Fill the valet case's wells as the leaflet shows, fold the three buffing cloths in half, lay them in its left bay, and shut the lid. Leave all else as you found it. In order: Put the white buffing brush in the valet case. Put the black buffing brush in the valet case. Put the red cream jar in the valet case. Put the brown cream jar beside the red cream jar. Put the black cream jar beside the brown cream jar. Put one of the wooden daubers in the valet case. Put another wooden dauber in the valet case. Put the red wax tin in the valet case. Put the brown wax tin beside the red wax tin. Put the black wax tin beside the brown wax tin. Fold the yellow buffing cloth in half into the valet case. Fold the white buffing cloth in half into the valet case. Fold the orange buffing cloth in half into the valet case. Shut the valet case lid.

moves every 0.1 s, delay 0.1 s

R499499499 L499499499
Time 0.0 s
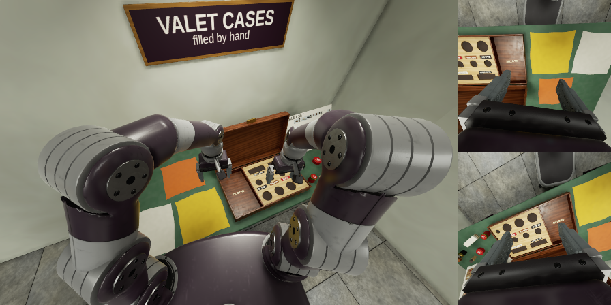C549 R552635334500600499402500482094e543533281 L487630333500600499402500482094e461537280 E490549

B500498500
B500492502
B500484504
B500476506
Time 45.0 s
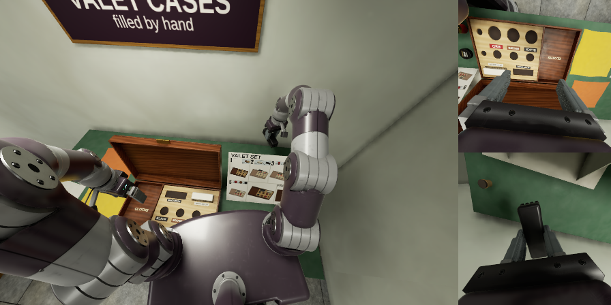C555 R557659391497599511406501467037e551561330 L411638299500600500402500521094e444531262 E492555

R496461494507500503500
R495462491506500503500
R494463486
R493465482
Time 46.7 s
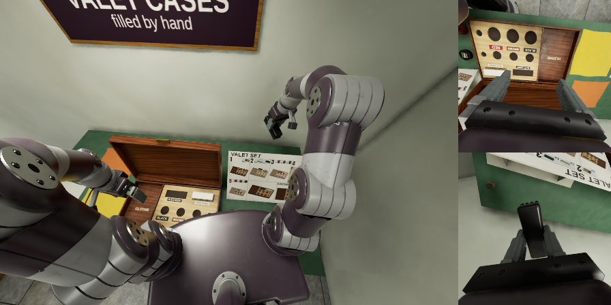C555 R552629379492598521406500467037e547540306 L410638298500600500402500521094e443531261 E492555

B466534479
B461539476
B456543473
B453547471
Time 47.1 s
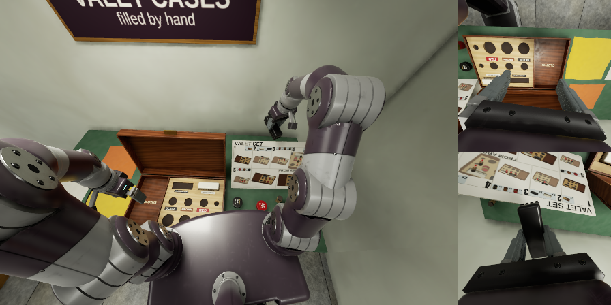C555 R552629380493597521406500467037e549540309 L410638299500600500402500521094e445531264 E492555

B452549470
B452549469
B453547470
B455544472
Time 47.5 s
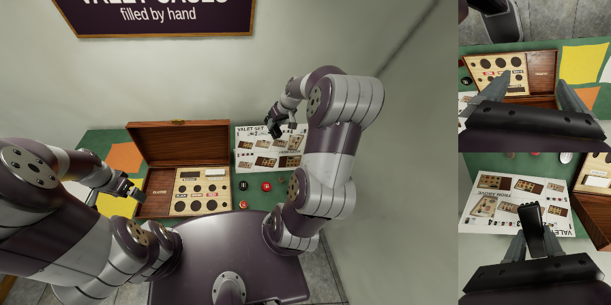C555 R552629380493597521406500467037e549540310 L411638299500600500402500521094e446531265 E492555

B459540475
B465535478
B472529482
B478521486
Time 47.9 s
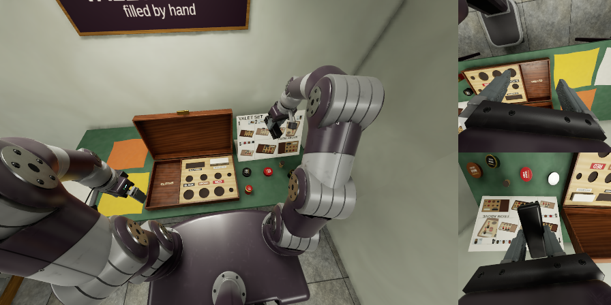C555 R552628380493597522406500467037e549540310 L411638300500600500402500521094e445531265 E492555

B486513491
B494506496
hold
hold
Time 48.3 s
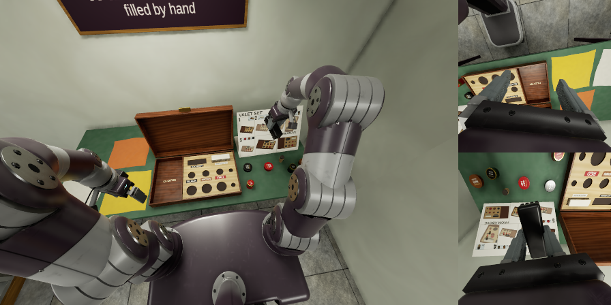C555 R552628380493597521406500467037e549540308 L411638300500600500402500521094e444531264 E492555

hold
hold
hold
hold
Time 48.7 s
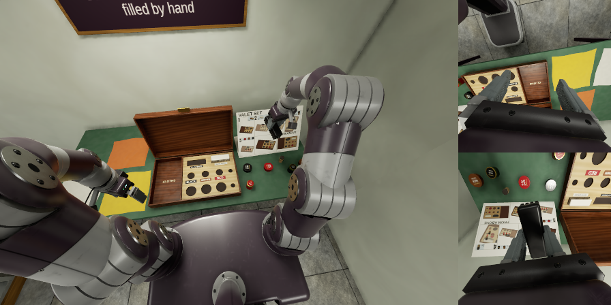C555 R552629380493597521406500467037e548540306 L411638299500600500402500521094e444531262 E492555

hold
hold
R496502499500502500500
R491505498499505500500
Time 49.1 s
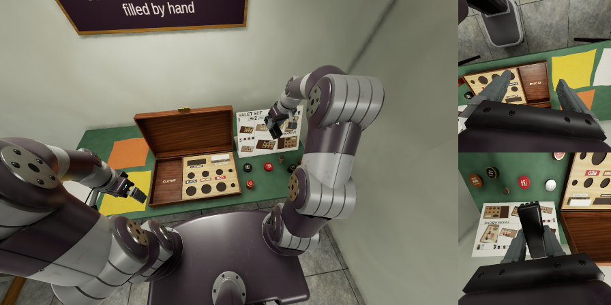C555 R552629380493597521406500467037e548540307 L411638299500600500402500521094e444531263 E492555

R485508497499509501500
R480511497499511501500
R474515496498514501500
R470518496497517502500
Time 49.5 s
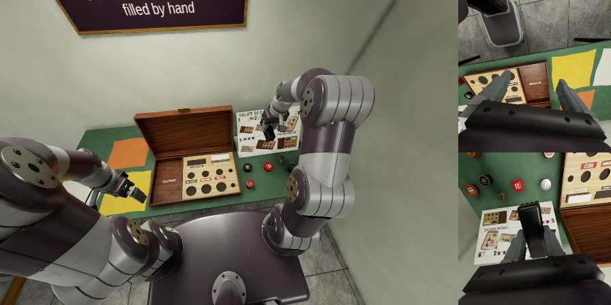C555 R545633379495598520402499480037e545541308 L411638299500600500402500521094e444531263 E492555

R468519496497518502500
R468519495497518502500
R468519495498518502500
R468519495498518502500
